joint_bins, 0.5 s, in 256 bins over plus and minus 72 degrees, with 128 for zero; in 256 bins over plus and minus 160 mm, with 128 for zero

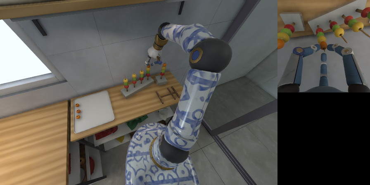R joints 29 29 34 84 -4 59 -69, 607 5 220, 22 21 -95, 31 91 27, 22, tips 0 -19 146, 16 10 146, -17 10 147. Torso joints 484. Base. Camera 13 143 698, 58 -6 -81, -10 -99 0

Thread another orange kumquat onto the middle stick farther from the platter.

117 117 132 133 129 136 139 79 128 121 128 137 132 128 121 132 128 128 128 128 128
